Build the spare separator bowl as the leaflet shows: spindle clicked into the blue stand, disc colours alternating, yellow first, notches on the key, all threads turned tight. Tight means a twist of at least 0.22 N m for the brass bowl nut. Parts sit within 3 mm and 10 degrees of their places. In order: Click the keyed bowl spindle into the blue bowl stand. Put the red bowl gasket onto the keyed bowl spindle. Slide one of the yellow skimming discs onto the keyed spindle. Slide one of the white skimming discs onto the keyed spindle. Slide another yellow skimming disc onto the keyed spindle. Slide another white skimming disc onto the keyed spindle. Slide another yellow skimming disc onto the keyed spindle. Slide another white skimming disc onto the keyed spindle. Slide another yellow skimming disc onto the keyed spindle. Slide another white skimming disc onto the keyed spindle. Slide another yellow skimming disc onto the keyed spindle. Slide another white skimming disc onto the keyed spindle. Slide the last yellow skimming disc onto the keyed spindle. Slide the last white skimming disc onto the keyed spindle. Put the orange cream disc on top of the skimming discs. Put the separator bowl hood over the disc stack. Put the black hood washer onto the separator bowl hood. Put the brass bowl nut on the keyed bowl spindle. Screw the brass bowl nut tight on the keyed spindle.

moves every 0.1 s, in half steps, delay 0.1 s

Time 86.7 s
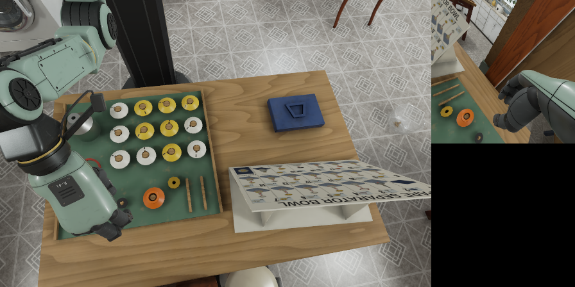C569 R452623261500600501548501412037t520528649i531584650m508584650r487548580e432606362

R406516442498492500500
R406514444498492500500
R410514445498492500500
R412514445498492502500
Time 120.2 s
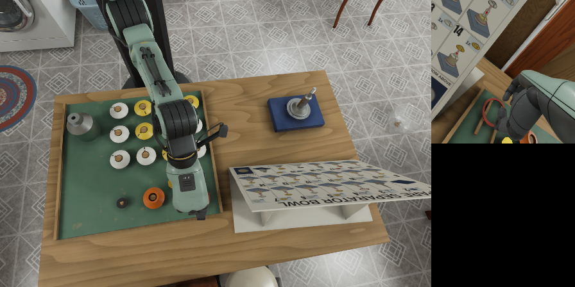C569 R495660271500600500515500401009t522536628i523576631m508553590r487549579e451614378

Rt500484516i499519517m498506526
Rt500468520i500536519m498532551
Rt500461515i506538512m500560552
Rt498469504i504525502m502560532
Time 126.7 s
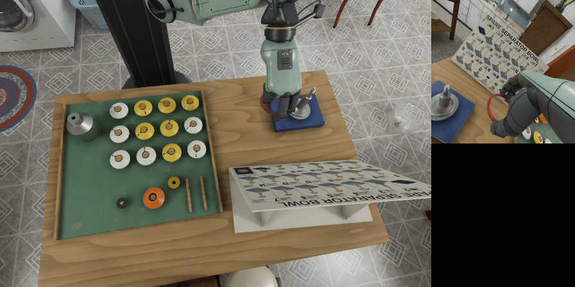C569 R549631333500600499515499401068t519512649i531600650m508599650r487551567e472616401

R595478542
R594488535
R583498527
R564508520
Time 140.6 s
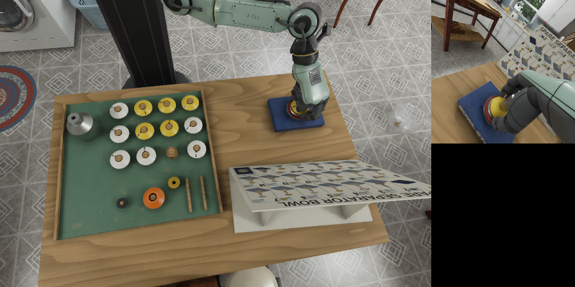C569 R578659344500600500546500411049t519521649i531589650m508589650r487551568e482611404

Rt500499500i500501500m500501500
hold
R500500500500498500500t500499500i500501500m500501500
R500494500i500501500m500501500
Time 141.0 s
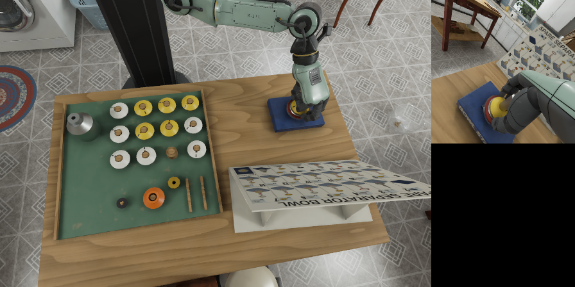C569 R578659344500600500546500411052t519519649i531591650m508591650r487551568e482611404

R500468500t500497500i500503500m500503500
R500438500t500494500i500506500m500507500r500499503
R500414500t500494500i500508500m500507500r500498507
R500402500i500505500r500497508
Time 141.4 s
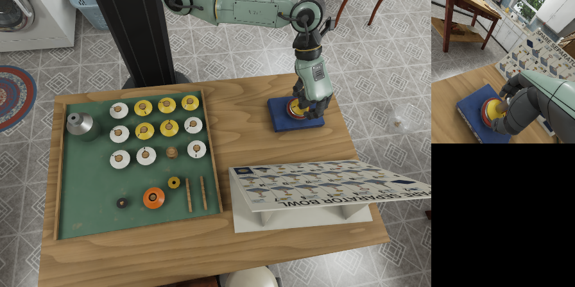C569 R578652344500600500546500411058t519517649i531594650m508594650r487551568e482611403

R498406500r500498508
R494422497
R479446493r500500503
R461468488r500500502
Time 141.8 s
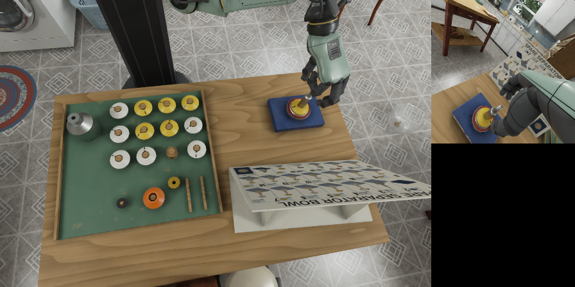C569 R577633344500600500546499411067t519513649i531599650m508599650r487548578e486608401

R438486480
R417500473
R406512469
R400520466
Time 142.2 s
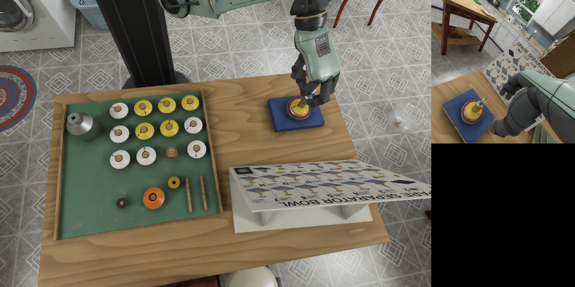C569 R564628340500600500546500411067t519513649i531599650m508599650r487548580e479612400

R398526465
R400526466
R400526468
R400526468
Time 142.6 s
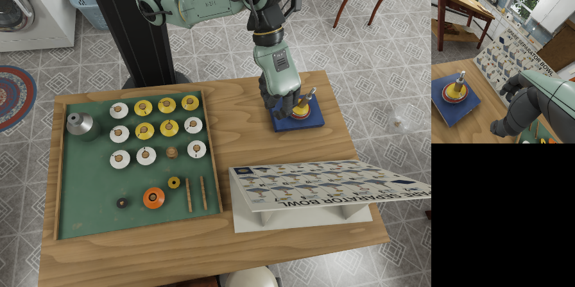C569 R542633333500600500546500411067t519513649i531599650m508599650r487548580e464620401

R400526466
R400526466500500500500
R398526467
R400526468
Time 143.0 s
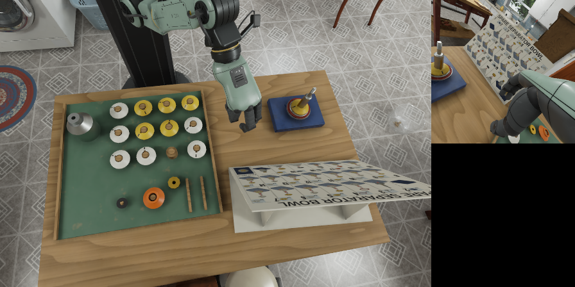C569 R520639326501600500547500412067t519513649i531599650m508599650r487548580e450625404

R400526466
R400526466500500502500
R400526468
R400526468
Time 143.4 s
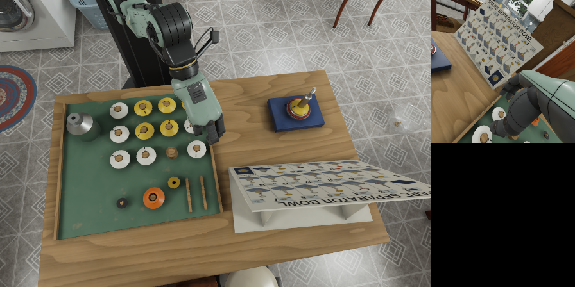C569 R498645319500600500547500412067t519513649i531599650m508599650r487548580e440627408

R400526466
R400526468
R400526468
R400526468
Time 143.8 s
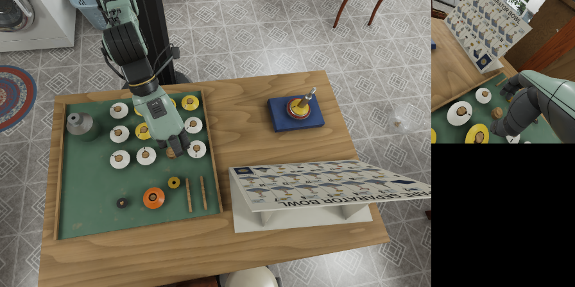C569 R475651311501600500547500412067t519513649i531599650m508599650r487548580e433628411

R400526468
R402524466
R406522469
R415522472
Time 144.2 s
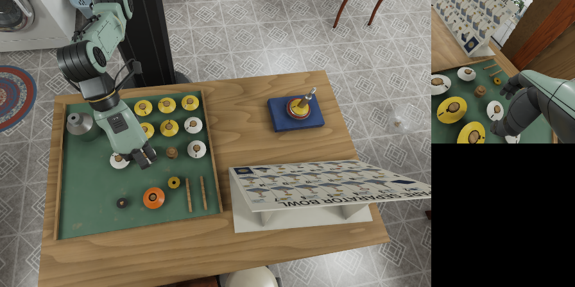C569 R453656304501600500547500412067t519513649i531599650m508599650r487548580e429628409

R433518477
R454512484
R475506492500500502500
hold
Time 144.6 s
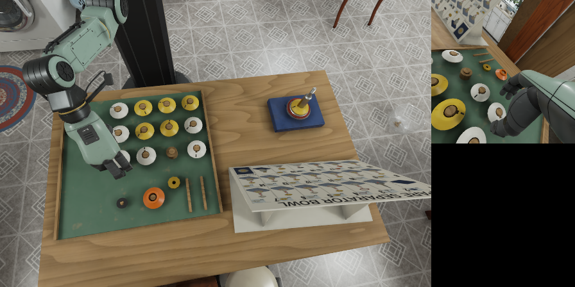C569 R438660299500600500547500412067t519513649i531599650m508599650r487548580e426627406

hold
hold
hold
R500514502
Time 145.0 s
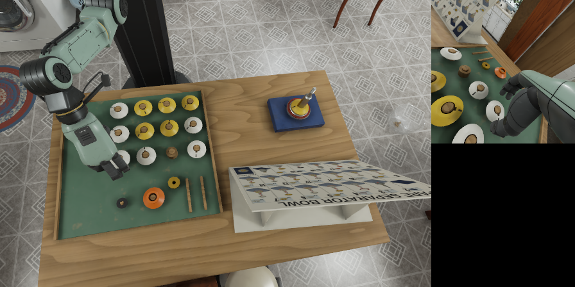C569 R437660299500600500547500412067t519513649i531599650m508599650r487548580e426627406

R500530502
R500532502
R500524502
R500514502
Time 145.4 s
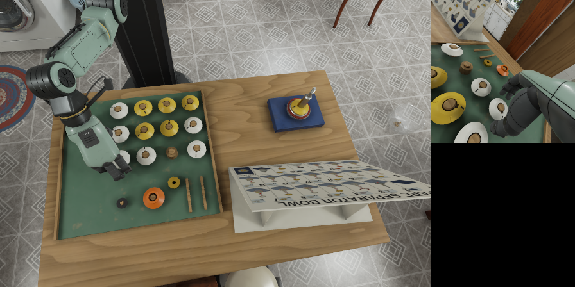C569 R437665299500600500547500412067t519513649i531599650m508599650r487548580e426628407

hold
hold
Rt500501500i500498500m501498500
Rt500504500i500495500m501495500
R500498498t500508500i500491500m500491500
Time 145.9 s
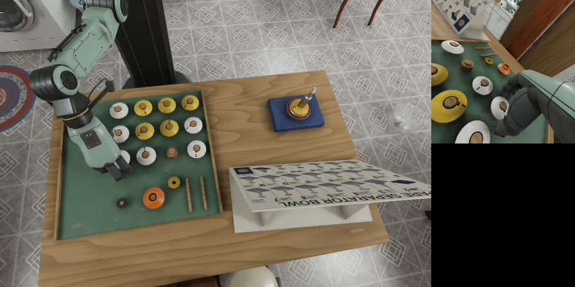C569 R437667300500600500547500412067t519513649i531598650m508599650r487548580e426628408

Rt500510500i500495500m500495500
Rt500504500i500495500m500495500
Rt500499500i500499500m500499500
Rt500504499i499496499m500496499r500500499
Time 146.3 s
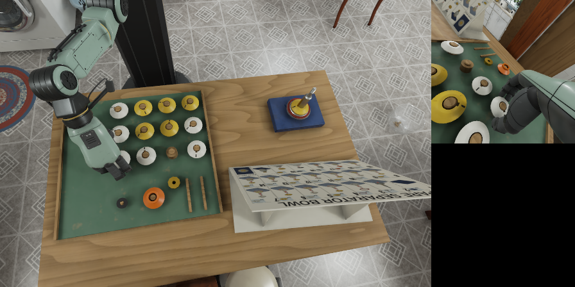C569 R437667299500600500547500412053t519520649i531592650m508592650r487548580e426628407

Rt501511498i499495499m500495498r500500497
Rt501516497i499493499m500493498r500500496
hold
Rt501515498i499491499m500492499r500500496
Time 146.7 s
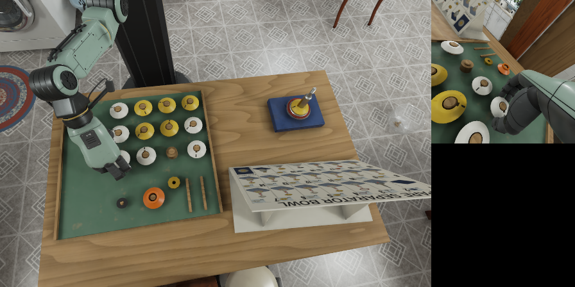C569 R437667299500600500547500412050t519520649i531590650m508590649r487548578e426628407

hold
Rr500500497
Rt501516498r500501497
R500496500
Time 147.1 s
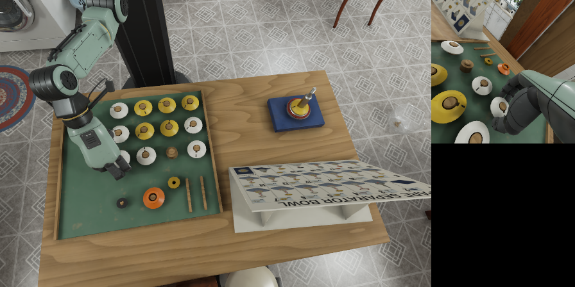C569 R437667299500600500547500412049t519521649i531589650m508589650r487548573e426628407

R502488500r500501497
R502468500
R504452503500498500500r500501498
R519454507
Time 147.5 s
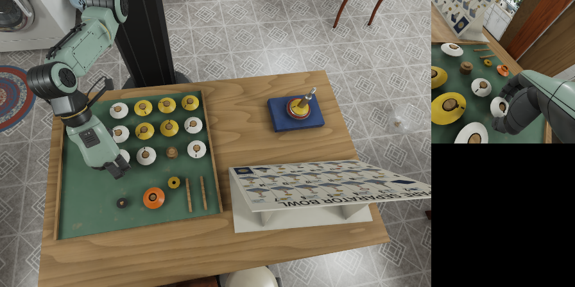C569 R437664300500600500547500412049t519521649i531589650m508589650r487549570e426628407

R539466512500496500500r500502498
R564474520500492500500
R583478525502488500500
R594478531502488498500
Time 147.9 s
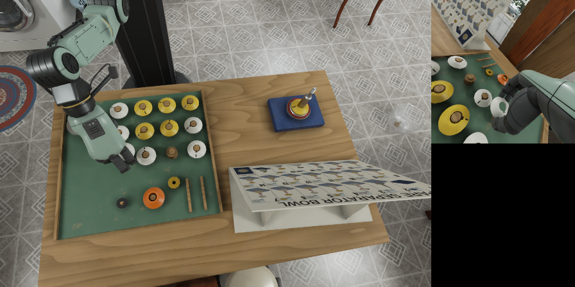C569 R445655302500600499550500413049t519521649i531589650m508589650r487551568e428628407

R598476532500488498500
R600476534500486498500
R602476535500486498500
R602476533500488500500
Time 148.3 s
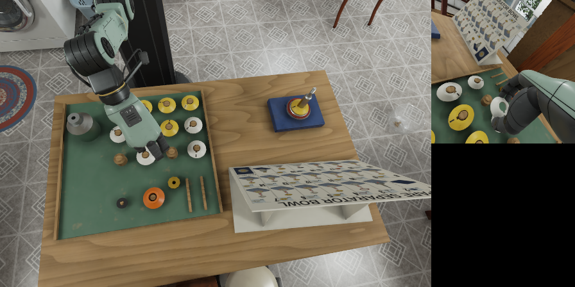C569 R464651308500600500557500418049t519521649i531589650m508589650r487551567e432628408

R600474532500488500500
R600474532500486498500
R600474532500486498500
R602476533502486498500
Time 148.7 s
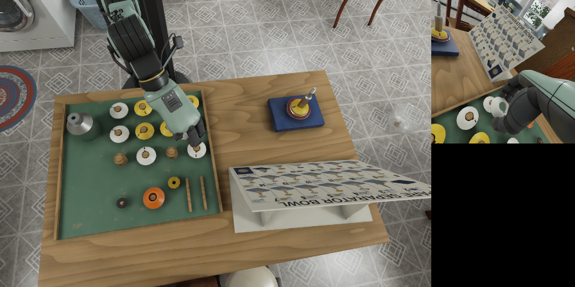C569 R489645316499600499566500425049t519521649i531589650m508589650r487551567e437627406

R602476533502486498500
R600476532500488498500
R600474532500488498500
R600474532500486498500
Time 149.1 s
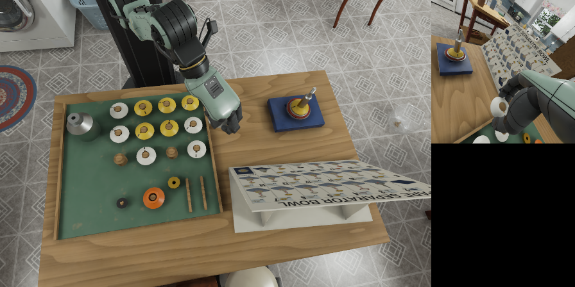C569 R509640322499600500572501431049t519521649i531589650m508589650r487551567e445625402

R600476532500486498500
R600476532500486498500
R602474533500488498500
R600474532500488498500
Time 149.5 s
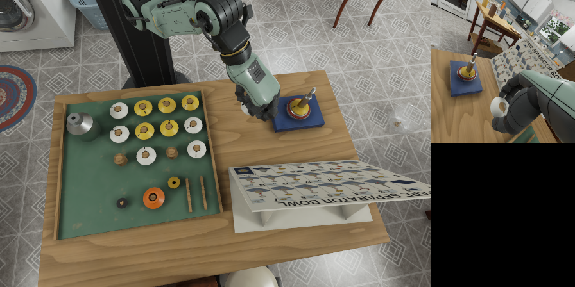C569 R534634330499600500580501440049t519521649i531589650m508589650r487551567e457621398

R600474532500488498500
R602478533500486498500
R600484532500486498500
R592490531500488498500
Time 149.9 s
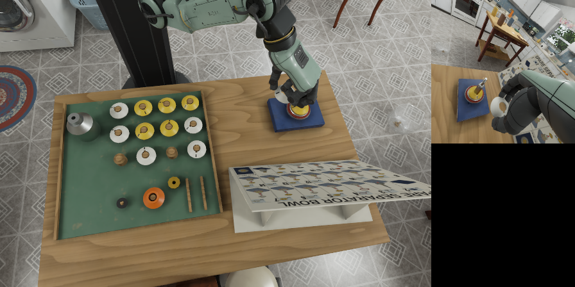C569 R557629337499600500585501447049t519521649i531589650m508589650r487551567e471615394

R583498527498490498500
R562512520498492498500
R541528513
R519546505500498498500
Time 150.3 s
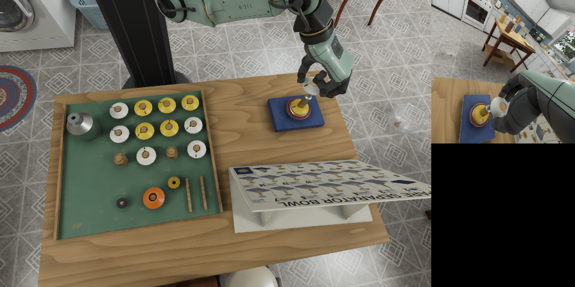C569 R575629343499600500589501454049t519521649i531589650m508589650r487551567e481609394

R504560501
R498560498t500516498i500493499
R498548498
R498528500
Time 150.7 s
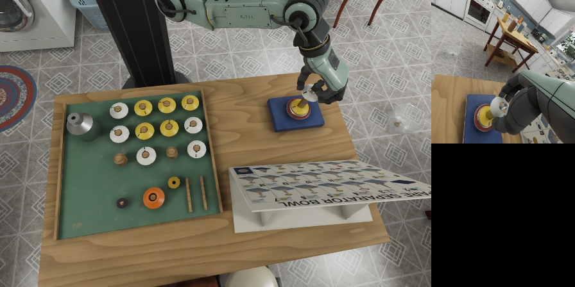C569 R578640344499600500589501455049t519521649i531589650m508589650r487551567e480610396

hold
hold
hold
hold
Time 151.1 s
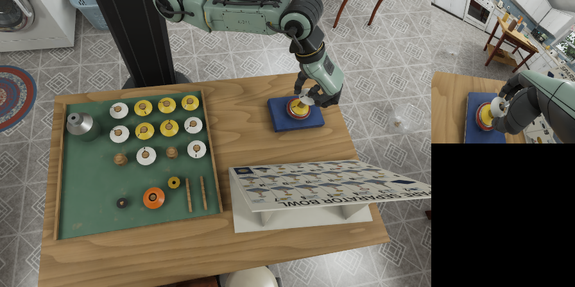C569 R578643344500600500589500455049t519521649i531589650m509589650r487551567e479611396

R500504500500492500500
R500510500500488500500t501515498m499493498
R500508498500506498500
R500504498500520498500
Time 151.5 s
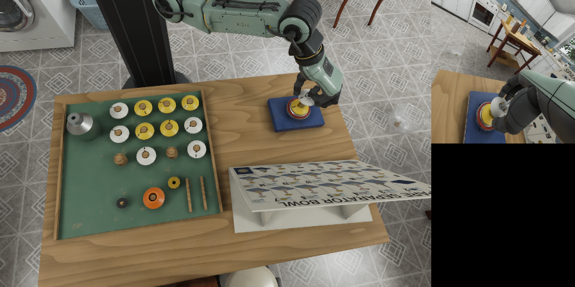C569 R578645344500600500591500459049t519521649i531589650m508589650r487551567e478611396

R500504502500504500500
R500504502500484500500
R500504498500496500500
R500502498500516500500
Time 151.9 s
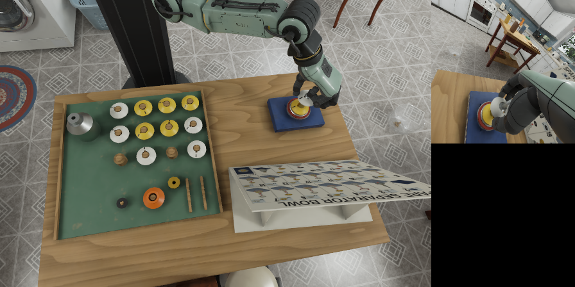C569 R578646344500600500591500458049t519520649i531589650m508589650r487551567e478611396

R500502500498504500500
R500502500498482500500
R498504498500488500500
R498508498502506500500
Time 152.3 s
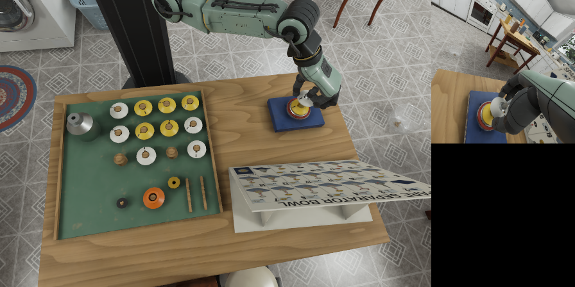C569 R578646344500600499591500460049t519520649i531588650m508589650r487551567e478611396

R500528500500510500500
R500550500500504500500
R500556500
R500546498
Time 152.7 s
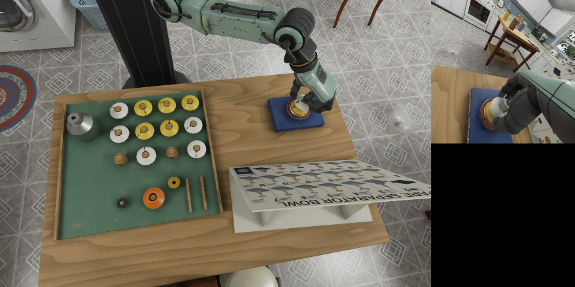C569 R578654344500600500590500455049t519520649i531589650m508589650r487551567e477612397

R498524500
R498506500
hold
hold
Rt500508499i499497499m500496499
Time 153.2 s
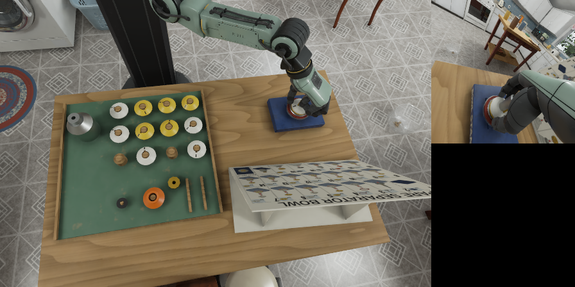C569 R578658344500600500590500455049t519520649i531589650m508589650r487551567e476613398

R500500500500502500500t499500500i500499500m500499500
Rt500499500i500501500m500501500
R500500500500498500500
Rt500499500i500501500m500501500
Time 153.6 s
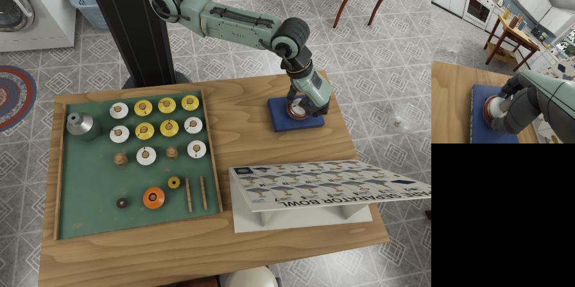C569 R578658344500600500589500455052t519518649i532590650m508590650r487551567e476613398

R500494500500500500500i500501500m500501500
R500468500t500495500i500506500m500505500r500500501
R500438500t500494500i500509500m500508500r500498506
R500412500i499508500m500508500r500497508
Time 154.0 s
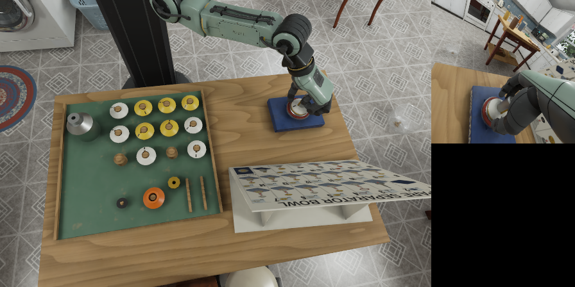C569 R578656344500600500589500455055t519517649i532592650m508592650r487551567e476613398

R500402500t500498500i499504500r500497508
R498408500r500499506
R492424499r500500504
R475450494502502502500
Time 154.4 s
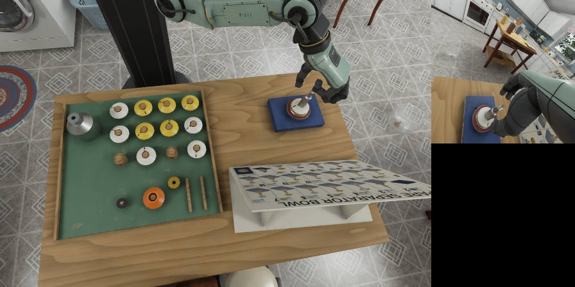C569 R577634344501600500589499455068t519513649i531599650m508599650r487548577e480610395

R455470491r500500502
R429490487500504500500r500500501
R409504483500506500500
R398518482502506502500
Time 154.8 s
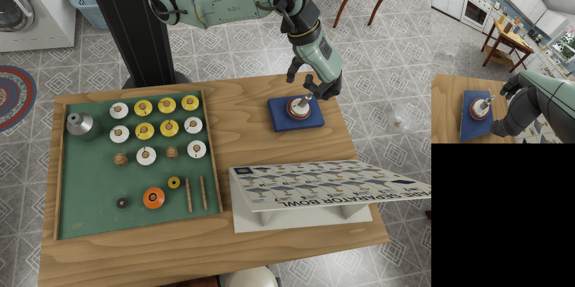C569 R565628342501600500588499453068t519513649i531599650m508599650r487548580e476612395

R396526481502508502500
R394532481500508502500
R394534481500506502500
R394534481502506502500
